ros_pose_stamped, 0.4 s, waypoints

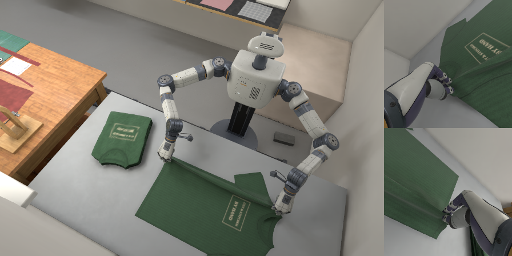R 672 -259 75, 0 0 -100, 100 0 0, 0, tips 15 37 125, 22 50 126, 6 49 126, -12 47 121, -27 49 109. L 673 352 74, 0 0 -100, -100 0 0, 0, tips 16 -36 125, 22 -52 126, 2 -50 125, -12 -47 121, -28 -49 109. Base. Camera 1159 61 1299, -50 -20 -84, -42 90 4
right_pose: {position: {x: 0.6723, y: -0.2591, z: 0.0751}, orientation: {x: -0.707, y: -0.707, z: 0.002, w: 0.001}}
right_gripper: {position: 0.0000}
right_thumb: {thumb_x: 0.0150, thumb_y: 0.0370, thumb_z: 0.1247}
right_index: {index_x: 0.0221, index_y: 0.0502, index_z: 0.1257}
right_middle: {middle_x: 0.0058, middle_y: 0.0494, middle_z: 0.1259}
right_ring: {ring_x: -0.0124, ring_y: 0.0470, ring_z: 0.1212}
right_little: {little_x: -0.0271, little_y: 0.0486, little_z: 0.1092}
left_pose: {position: {x: 0.6732, y: 0.3517, z: 0.0738}, orientation: {x: -0.707, y: 0.707, z: -0.002, w: 0.000}}
left_gripper: {position: 0.0000}
left_thumb: {thumb_x: 0.0158, thumb_y: -0.0365, thumb_z: 0.1253}
left_index: {index_x: 0.0218, index_y: -0.0520, index_z: 0.1262}
left_middle: {middle_x: 0.0019, middle_y: -0.0500, middle_z: 0.1255}
left_ring: {ring_x: -0.0124, ring_y: -0.0465, ring_z: 0.1211}
left_little: {little_x: -0.0276, little_y: -0.0485, little_z: 0.1093}
base: {forward: 0.0000, left: 0.0000, turn_left: 0.000}

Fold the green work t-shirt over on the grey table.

right_pose: {position: {x: 0.6852, y: -0.2605, z: 0.1200}, orientation: {x: -0.707, y: -0.707, z: 0.003, w: 0.000}}
right_thumb: {thumb_x: 0.0208, thumb_y: 0.0790, thumb_z: 0.1004}
right_index: {index_x: 0.0178, index_y: 0.0255, index_z: 0.1128}
right_middle: {middle_x: 0.0048, middle_y: 0.0364, middle_z: 0.1187}
right_ring: {ring_x: -0.0124, ring_y: 0.0472, ring_z: 0.1216}
right_little: {little_x: -0.0275, little_y: 0.0493, little_z: 0.1092}
left_pose: {position: {x: 0.6861, y: 0.3543, z: 0.1192}, orientation: {x: -0.707, y: 0.707, z: -0.001, w: 0.001}}
left_thumb: {thumb_x: 0.0215, thumb_y: -0.0810, thumb_z: 0.1000}
left_index: {index_x: 0.0178, index_y: -0.0251, index_z: 0.1119}
left_middle: {middle_x: 0.0050, middle_y: -0.0378, middle_z: 0.1185}
left_ring: {ring_x: -0.0124, ring_y: -0.0471, ring_z: 0.1216}
left_little: {little_x: -0.0275, little_y: -0.0492, little_z: 0.1092}
